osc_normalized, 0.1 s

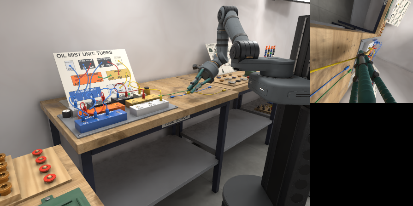R 446 -81 889, 64 59 -50, -40 80 44, 15. Base. Camera 566 995 1184, 6 -94 -33, -100 -7 0

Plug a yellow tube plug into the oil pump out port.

[-0.002, -0.003, 0.064, -0.037, 0.013, -0.001, 0.99, 0.000, 0.000, 0.000]
